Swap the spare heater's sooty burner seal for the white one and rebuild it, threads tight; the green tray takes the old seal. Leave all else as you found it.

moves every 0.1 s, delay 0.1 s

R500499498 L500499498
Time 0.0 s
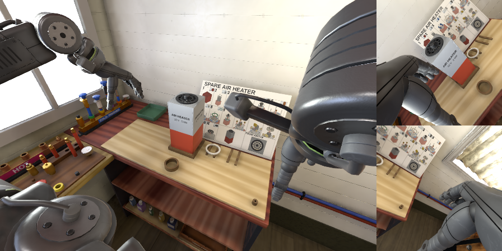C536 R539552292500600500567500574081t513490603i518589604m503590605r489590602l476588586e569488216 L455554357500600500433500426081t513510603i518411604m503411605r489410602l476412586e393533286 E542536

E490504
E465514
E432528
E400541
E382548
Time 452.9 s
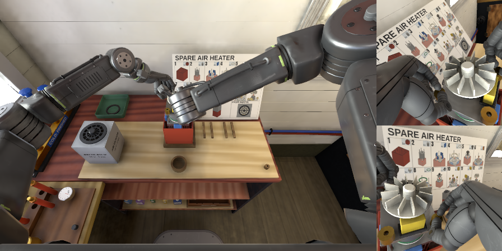C553 R499604347468590531571501571001t515529589i515549591m506537562r492534555l482533550e561529310 L482604363530590469430499428000t517470590i516452590m506464563r492467556l482467550e409571301 E500553

R502493499500456500500i500500501e549497491 L501493497500454500500t497500501i499499502e472492484
R503495497501441500500t500501500e565505487 L501495493501439500500t499500499i500500499e475502482
R503498497501436500500t501500499i500500499e563508485 L503497492502435499500t500499499e488510488
R502505499501451501500 L503503496502449498500t501500499
R502513500501473501500 L502510501502472498500
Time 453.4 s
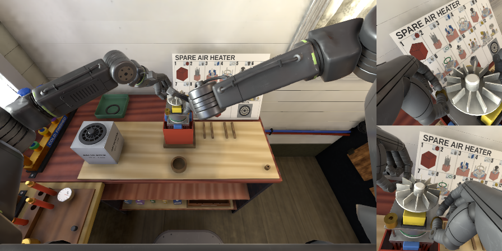C553 R498602346458590511527501596000t514530591i515549592m506537562r492534555l482533550e575527305 L482603362540591488475498403000t514470591i515451592m506464563r492467556l482467550e402570296 E500553

R500514499501507501500e497515506 L501513502500507499500
R499509498500535500500e475513513 L500511501499537500500
R499508498499555500500e450510518 L500509502499557500500
R499508499499565500500t499499502i500500502e434507518 L500508504499566499500
R499503499500557500500e434495511 L501503503500558498500
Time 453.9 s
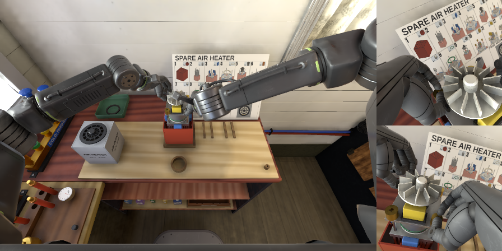C552 R499604347458590515534500594000t516530589i515549590m506537562r492534555l482533550e574531308 L483604363539591485468498405000t515469589i515451590m506464563r492467556l482467550e402571297 E500553

R499496499500538500500e452487503 L502495502500539497500
R500492500500507499500t498500503i499501503e485483496 L502491501500508498500t498500502i499499503
R501492501500475500500e521484491 L501491500500474499500
R502493499501452500500t499500502e553499490 L501493496501450500500e471494482
R502495497501439500500t500500499i500500499e566506487 L501495492501437500500e477504482
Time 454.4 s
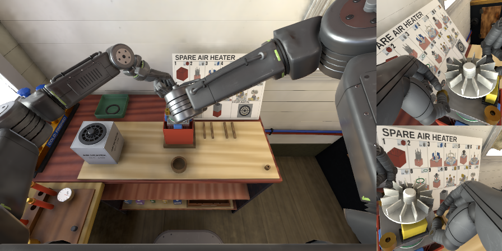C553 R499603346467590529567501574001t514530592i515549593m506537562r492534555l482533550e561526307 L483603362531590470434498425000t515470591i515451592m506464563r492467556l482467550e408569299 E500553

R503499497501438500500e560509486 L503498493502437499500t500500499i500500499
R503507499501455501500 L503505498502453498500
R502514500501479501500 L502512501502478498500
R500513499501513501500e492517508 L501513502500513499500
R499509498500540500500e469514515 L500510501499542500500
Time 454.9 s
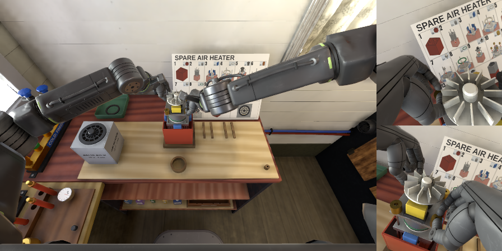C553 R498604346456590502506500600000t514530590i515549592m506537562r492534555l482533550e580529304 L482604363543590499498500400000t514470590i515451592m506464563r492467556l482467550e401572295 E500553

R498509498499558500500e446508518 L499509503499560500500
R498508499499565500500e431504517 L500507504499567499500t500501502
R499502499500553500500t499500502e436493509 L501501503500554498500i500501503
R499494499500533499500e458485501 L502493502500534497500t498501503
R500492501500501499500t499501503e494483495 L502491501500500498500t497501502
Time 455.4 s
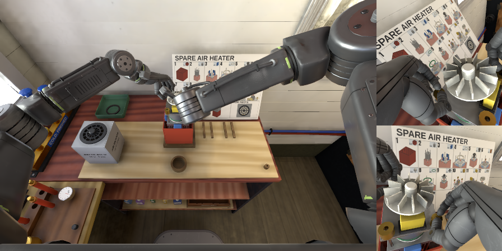C552 R499605347466590529566501575001t515529589i516549590m506537562r492534555l482533550e563530311 L482605364531591471435498424000t517470589i516452590m506464563r492467556l482467550e408571301 E500553

R501492501500470500500i499501502 L501492499500469500500i499498503
R502494499500448500500t500500501i500500501e558501489 L501494495500446500500t497501501i499499501e471497480
R503495497501437501500t500500499i500500499 L502495492501435500500t500500499i500500499e480507483
R503500497501441501500i500499499 L503499494502439498500e493514490
R503509499502459501500i500500499 L502506499503458497500e501514496
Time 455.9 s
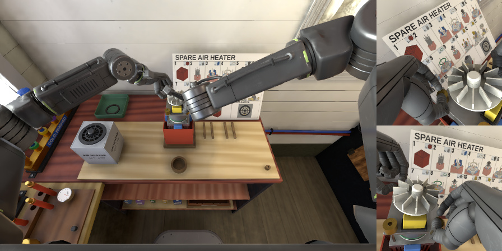C553 R498602346459590515537501593000t514530592i515549592m506537562r492534555l482533550e572526306 L482603362538591483465497406001t513471592i515451593m506464563r492467556l482467550e402569296 E500553

R502514500501486500500 L501512501502486498500
R500513499500519500500 L500512501500520499500
R499509498500545500500e466514516 L500509501499546501500
R498508498499560500500i500500501e444510519 L500509503499561501500
R498507499500564500500e430502516 L501507504499566499500
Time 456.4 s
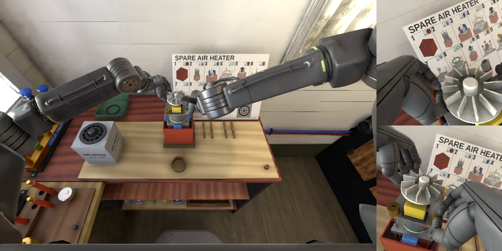C553 R498604347457590511524500597000t515530589i515549590m506537562r492534555l482533550e577530307 L483604363541590490478499402000t515469589i516451590m506464563r492467556l482467550e401572296 E500553

R499500499500550500500t498499502i499500502e440490507 L502500503500551498500t499501502
R499493500500528500500 L502492502500529497500i499499503
R500492501500494500500t498500503i499501503e501484494 L501491501500494498500t498501503
R501493501500465500500e535490491 L501492499500463500500t497501502i499498503
R503494498501445500500t500500501i500500499e561502489 L501494494500443500500t499500500i500499500e472499481
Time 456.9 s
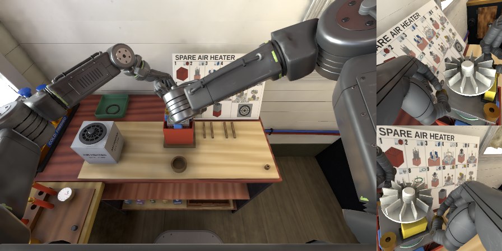C553 R499603346469590531572501570001t514530591i515549592m506537562r492534555l482533550e560527308 L483603363530590468429499430000t515470591i515451592m506464563r492467556l482467550e409570300 E500553

R503495496501436500500t501500499e566507485 L502495491501434499500i500500499e483508484
R503501497502444500500e552509487 L503500494502442498500e496514492
R502511499501463501500 L502508500503462498500
R501515500501493501500 L501513502501493498500
R500512499500525500500e483515511 L500512501500526499500t501500500
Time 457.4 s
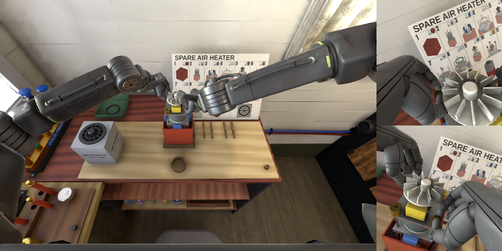C553 R498603346456590503508500600000t514530591i515549591m506537562r492534555l482533550e579528304 L482603362543590498496499400001t513470591i515451592m506464563r492467556l482467550e401572295 E500553

R499509499499549500500i500500501e459512517 L500510502499550500500
R499508499499562500500e440507518 L500509504499563501500
R499506499500563500500t498500502e431499514 L501506504500564499500i500501502
R499499499500546500500e443490506 L502498503500547498500
R500492500500521499500i499501503 L502492502500522497500
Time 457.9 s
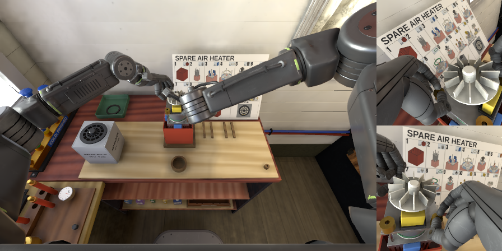C552 R499605347464590526559501581000t516529589i516548590m506537562r492534555l482533550e566530310 L482605364533591474443498418000t517470589i516451589m506464563r492467556l482467550e406571300 E500553

R501492501500488500500t498500502e508483493 L502491500500487499500t497501502i499500503
R502493500500461500500i499501502e542493491 L501492498500459500500i499499502
R503495497501443500500i500500499e563503488 L501494494500441500500t499500500i500499500e474502482
R503496497501436500500t501500500e565507485 L502495492501434499500t500499499i500500499e486510487
R503497498502447501500t501500499e549505486 L503496495502446498500
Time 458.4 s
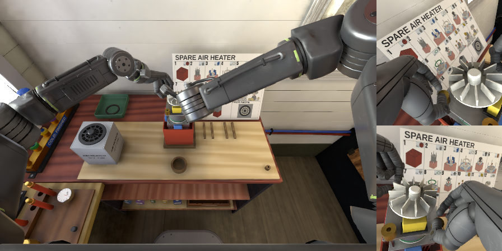C553 R498603346461590520547501588001t514530591i515549593m506537562r492534555l482533550e569526306 L482603362537591479455498411001t514471591i515451593m506464563r492467556l482467550e403569296 E500553

R502498500501467501500 L502496500503465498500
R501499500501485501500
Lt502500500
hold
Lt503500500
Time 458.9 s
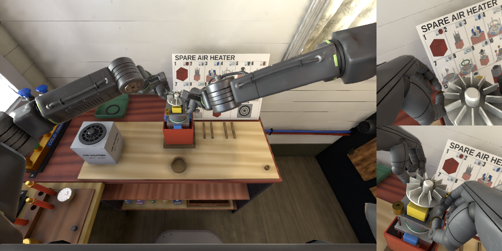C553 R498602345456590501502500600001t515530590i515549592m506537562r492534555l482533550e581527303 L482602362543590501502500400000t513470590i515451592m506464563r492467556l482467550e402572295 E500553

hold
hold
R501508500 L502508499t503500500
R501514499499503499500 L502515499499504499500
R501515499499520499500 L502516499499523500500
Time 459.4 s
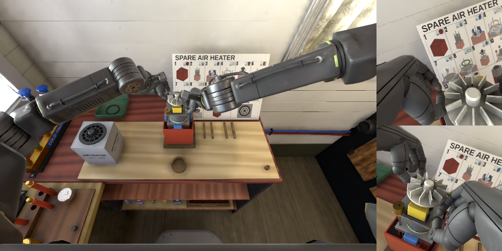C553 R499603346456590501502500600001t515530590i515549592m506537562r492534555l482533550e581527303 L483602363543590501502500400000t514470590i515451592m506464563r492467556l482467550e402572295 E500553

R501509498500541499500 L502511500499544500500
R500509498500558500500e452518520 L501509502499559501500
R499508498500565500500e430500516 L501508503500566499500
R499502498500555500500t497501502e430485508 L502502502500556498500t500502502
R500495499500535499500i499501503e450478500 L502494501501537497500t498502502i499500503
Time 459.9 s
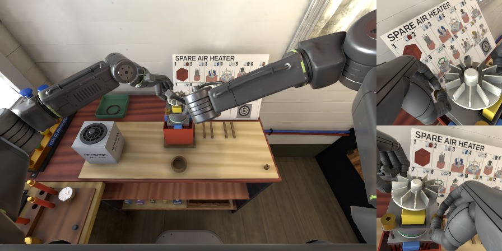C552 R499605347462590523552500585001t516529589i516548590m506537562r492534555l482533550e569532310 L482605364536590477449498414000t517469589i516451589m506464563r492467556l482467550e405572299 E500553

R501491500500504499500e491484496 L502491500501504498500i499499504
R502492501500472500500t497501502 L501492498500471500500t497501502
R503494499500449500500t499500501e560505491 L501494496500448501500e470495482
R503495498500437501500t501500500i500500499 L502496493500436500500t499499500i500500499e478505483
R503499498501439501500 L502498494501438498500t500499499
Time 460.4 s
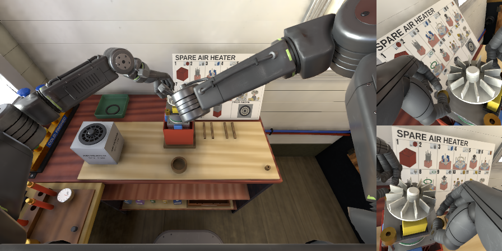C553 R499603346463590523554501584000t513530592i515549593m506537562r492534555l482533550e566526306 L483603362535590476447498415001t515471592i515451593m506464563r492467556l482467550e405570297 E500553

R502507499501457501500t501500499 L502505498502455497500
R501514500501483501500 L501512501502482498500
R500513499501516500500 L500513501500517499500
R499509498500542500500e467513515 L500510501499544501500
R499509498500559500500e445507518 L500509503499560501500
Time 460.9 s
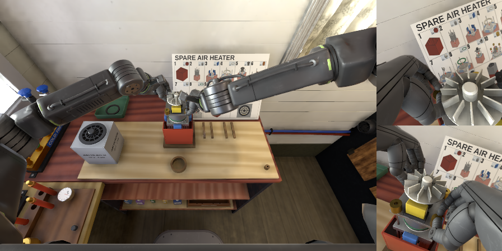C553 R498604346457590504510500600000t515530589i515549591m506537562r492534555l482533550e580530305 L483604363544590497492500400000t515469590i515451591m506464563r492467556l482467550e401573295 E500553

R498507499500565500500t499499502e429500516 L501508504500566499500
R499501499500551500500i500500502e440495509 L501501503500553498500t499502502
R499494500 L501493502500531497500t497501502i499500503
R500492501500497500500e500488496 L501491501500497498500
R501493501500468500500t499499502i499500502e533491492 L501492499500466500500i499499503
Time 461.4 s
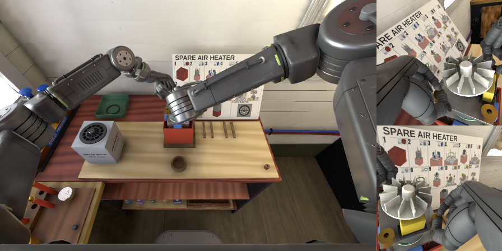C553 R499604347469590531572501569000t515530590i516548591m506537562r492534555l482533550e560529310 L482604363529590468428499431000t516470590i516452591m506464563r492467556l482467550e410571301 E500553

R502494498500447500500i499500500e559501488 L501494495500445500500i500499500e471497480
R503495497501436500500t500500499i500500499 L502495492501435500500t501500500i500500499e481507484
R503500497501442501500 L503499494502441498500e494514491
R503509500501461501500 L502507499502459497500e501514496
R501514500501490501500 L501513502501489498500
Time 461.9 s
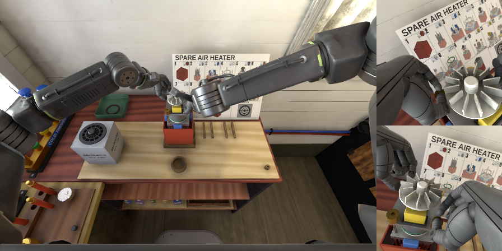C553 R498602346458590507519501598001t514530591i515549592m506537562r492534555l482533550e578528305 L483603362541591491483498401001t514471591i515451592m506464563r492467556l482467550e402572296 E500553

R500512499500522500500 L500513501500523499500t501499499
R499509498500547500500e463514517 L500510502499548501500
R499508498500562500500t500500502e439506519 L500509504499563501500
R498506499500564500500i499500502e427497515 L501506504500565499500t499501501
R499498499500547499500e443490507 L502498503500549497500t498500502
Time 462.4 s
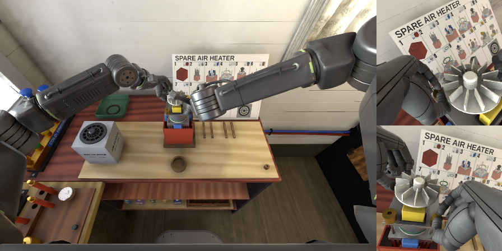C552 R499605347460590518542501591000t515530589i516549590m506537562r492534555l482533550e572532309 L482605363538591481459499409000t516470589i516451590m506464563r492467556l482467550e403572298 E500553

R499492500500522499500t498501503i499500503 L502492502500523497500t497500502i500499503
R500492501500488500500e509486494 L501491501500488499500t496500502i499499504
R501493500500461501500e542495491 L501493498500459500500
R503494497500442501500t500500499i500500499e564503487 L501495493500440500500t499500500i500500499e472502481
R503496497501434501500e565507484 L502496491501433499500e485511486
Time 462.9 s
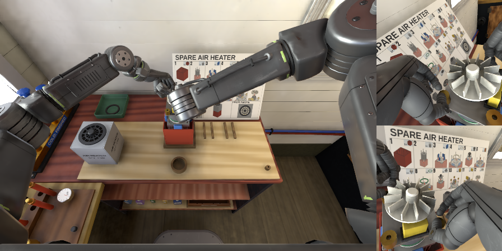C553 R499603346465590525561501579000t514530592i515549593m506537562r492534555l482533550e565527307 L482603362533590473440498420000t514470591i515451593m506464563r492467556l482467550e406570298 E500553

R503504498502447501500 L503502495502446498500t501500499
R503513500 L502510500
R501514500501503500500 L501513502501503498500
R499510499500533500500e476514513 L500510502500534499500
R499509498499555500500e451509518 L500509503499556500500
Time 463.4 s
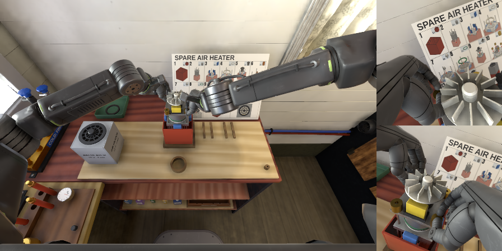C553 R498604346456590503506500600000t515530590i515548591m506537562r492534555l482533550e581531305 L483604363544590498496500400000t514470589i515451591m506464563r492467556l482467550e401574295 E500553

R498508499499566500500e430501518 L500508504499567500500t500501502
R499503499500559500500t499499502e431494512 L501503504500560498500i499501503
R499496500500539499500i500501502 L502495503500541497500t498501503
R500492501501508499500t498500503i499501503e486485497 L502491501501509498500i499500504
R501492501500476500500e522487492 L501492499501475499500t496501502
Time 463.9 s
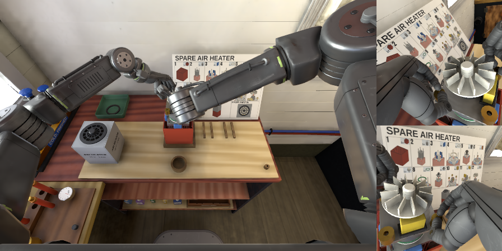C553 R499605347469590530571501571000t515530589i516548591m506537562r492534555l482533550e561530311 L482604363530590468429499429000t517470590i516453590m506464563r492467556l482467550e410572302 E500553

R502493499500452500500i500500501e553498489 L500494496500449500500i499498502e470496481
R502495497500438500500t501500500i500500499 L501495492500435500500t499500500i500499500e477505482
R503499497501438501500t501500499 L503498493501436498500t500500499i500500499
R503508499501455501500i500500499 L503505498502454498500t501499499i500500498
R502514500501482501500 L502512501502481498500
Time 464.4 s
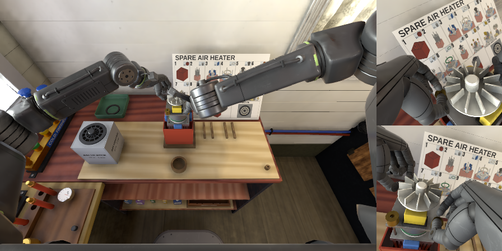C553 R498603346458590509523501597001t514530592i515549592m506537562r492534555l482533550e577528305 L482603362541591489479498402001t513471592i515451593m506464563r492467556l482467550e402572295 E500553

R500513500500516501500 L500512502500516499500
R499509499500543500500e469514515 L499510502499544500500t501500500
R499509499500560500500e443505518 L500509504499562500500
R499507499500566500500e426497516 L501507504500567499500
R499500499500551499500t498500502e438489508 L501500503501553498500t499501502i500500503
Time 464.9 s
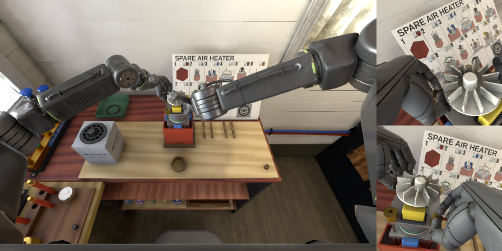C552 R498605347459590517539501592000t516530589i516549590m506537562r492534555l482533550e574532309 L482605363539590482462498407000t516469589i515451589m506464563r492467556l482467550e403572298 E500553

R499493500500528499500i499500502 L502492502501530497500t497501502
R500492501500494499500t497501502 L501491501500494498500t497501502
R501493501500466500500 L501492499500463500500t496501502i499498503
R503494498500445501500t500501500e561502488 L501494494500442500500t499500500i499500500e471499480
R503495497501435501500t501500499e566504484 L502495492501433500500i500500499e483507485
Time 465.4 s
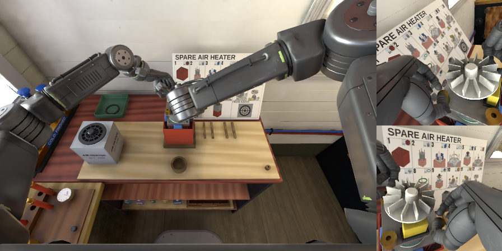C553 R498603346466590526563501578000t513530591i515549592m506537562r492534555l482533550e564527307 L482603362533590472438498422001t514471591i515451593m506464563r492467556l482467550e407571298 E500553

R503502497501444501500 L503501495502443498500t501499499e495514491
R503511499501464501500i500500499 L502509500502463497500e502514496
R501515500501496501500 L501513502501495498500
R500511499500527500500 L500511501500528499500
R499509498500551500500e457512517 L499510502499552501500
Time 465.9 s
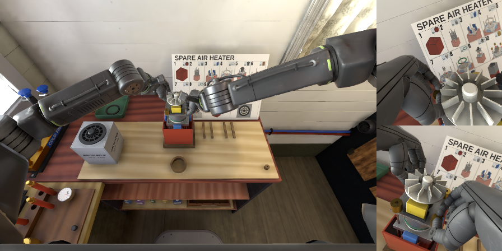C553 R498605346456590502506500600000t515530590i515548591m506537562r492534555l482533550e580530305 L483604363544590499497500400000t514470590i516451591m506464563r492467556l482467550e401574295 E500553

R499508499500564500500e434503518 L500509504499566500500
R499504499500562500500t499499502i500501502e428494513 L501505504500563499500i499501502
R499497500500543499500e447488505 L502497503500545497500t498501502i499501503
R500492501500515499500t498500503i499501503 L501491502501516497500t497501503i499500504
R501491502500481500500 L500491500500480499500
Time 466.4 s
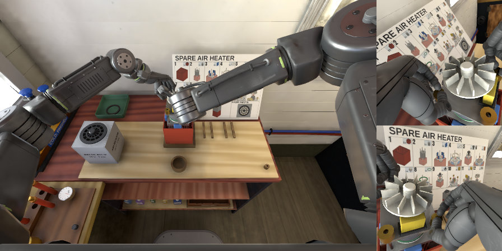C552 R499605347468590530570501572000t515530589i516548590m506537562r492534555l482533550e561530311 L483605363530590469430499428000t517470589i516452590m506464563r492467556l482467550e410572301 E500553

R501493500500455501500t499500502e551498490 L500493497500452500500t497501502
R502495497501439501500t500501500i500500499e566504486 L501495493500437500500t499500500i500499500e475503481
R503496497501437501500t500500499e561505484 L503495493501435499500t500500499i500500499e489511488
R503497498502453501500t501500499 L503496496502451498500e500513495
R502498500501473501500 Lt501500499i500500499e503507500
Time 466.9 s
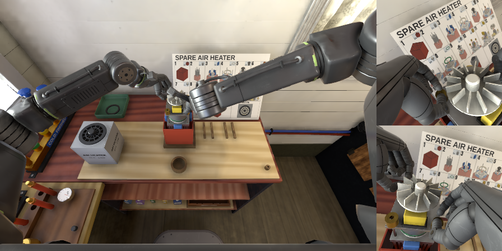C553 R498603346458590510525501597000t514530591i515549592m506537562r492534555l482533550e577528305 L482603362541591488477497403000t513470592i515451593m506464563r492467556l482467550e402572295 E500553

hold
R500500499500496500500 L500499500500496499500
L501499499t502499500
Lt502499500
hold
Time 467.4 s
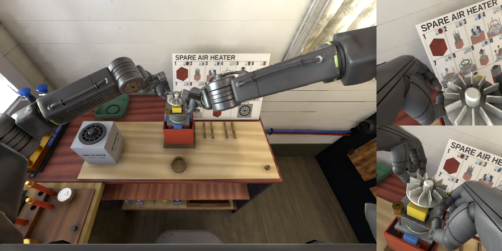C553 R499602345456590500501500600000t515530591i515549592m506537562r492534555l482533550e582528303 L483602362544590500501500400000t513470591i515451592m506464563r492467556l482467550e402573295 E500553

R501504499 L501504499t503500500
R500512499 L501511499501499501500
R500515498500512500500 L500515498500511501500
R500512498500532500500e476516514 L501512499500532501500
R500509497500551500500e459513518 L500509500499552501500
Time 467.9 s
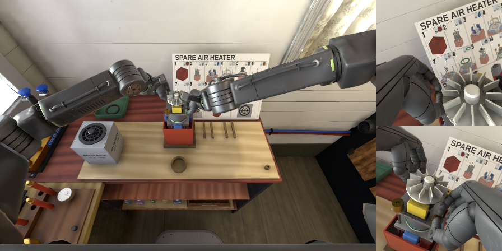C553 R498604346456590501504500600000t515530590i515549591m506537562r492534555l482533550e582530304 L483604363544590500500500400000t516469590i515451591m506464563r492467556l482467550e402574295 E500553

R499508498500563500500e436505519 L501508502499565500500t500502501
R499505498500562500500t498499501i500500502e427492513 L501505502500564499500t499503502
R499498499500545500500t497500502e441481504 L502497501501547498500t498503502i500501503
R500492499500518499500t496500502i499500503 L502491500501519498500t497503502i499500504
R501491500500484499500 L501491499501483499500i499499504
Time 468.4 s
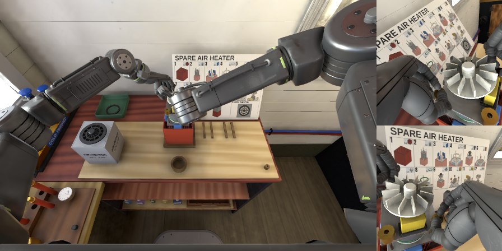C553 R499605347468590530569501572000t516530589i516548590m506537562r492534555l482533550e561530310 L482605363531590470431499427000t517469589i516452590m506464563r492467556l482467550e409572301 E500553

R502493500500456500500 L500492497500454500500t497502501
R503495498501440500500t501500500i500500499e566504487 L501495494500438500500t499500500i500499500e475504481
R503497497501435501500e563506485 L502497493501434499500t500499500i500500499e489512487
R503505498501450501500 L502504496502449498500i500500498e499516493
R502513500501473501500 L501510501502472497500
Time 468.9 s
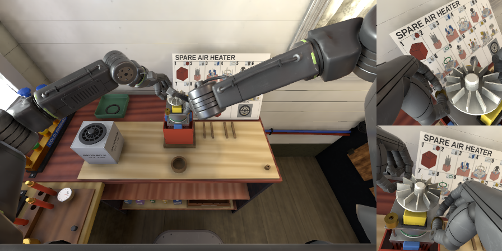C553 R498602346458590511527501596000t514530591i515549592m506537562r492534555l482533550e575527305 L482603362540591488476498403001t514471591i515451593m506464563r492467556l482467550e402572295 E500553

R500514499501508501500 L500513502501508499500
R499510499500538500500e472515514 L500510501499539500500
R499509498499558500500e447509518 L499509503499559501500
R498508499499567500500e430503517 L500508504499568500500
R499502499500555500500e435491509 L501501504500557498500i500501503
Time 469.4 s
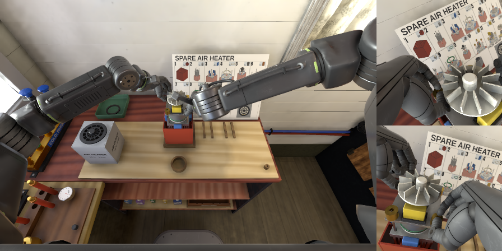C552 R498605347459590515535500594000t515530589i515549590m506537562r492534555l482533550e574531308 L482605363539591485467499406000t516469589i515450590m506464563r492467556l482467550e402573297 E500553

R499494499 L502493503t498501502
R500492501500500499500t498500502i499501502e494484496 L501491501500501498500t497501502
R501492501500469500500 L501492499500467499500
R503494498500447500500e559500489 L501494494500444500500e471499480
R503495496501436500500t501500500 L502495492501434499500t500500499i500500499e482509484
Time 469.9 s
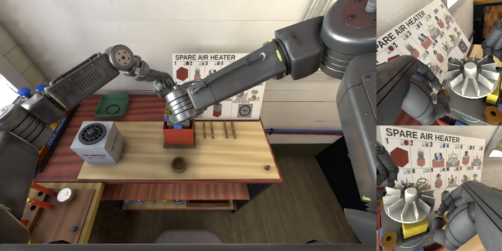C553 R498603346466590528565501576001t514530591i515549592m506537562r492534555l482533550e562526307 L482603362532590472436498423000t514471591i515451593m506464563r492467556l482467550e407571298 E500553

R503500497501441500500t501500499i500500499 L503499494502440498500
R502509500501460501500 L502507499503459498500
R501514500501490501500 L501513502502489498500
R500512499501524501500e484518511 L500513502500524499500
R499509498500549500500i500500501e460513517 L499509502499551501500t501499501
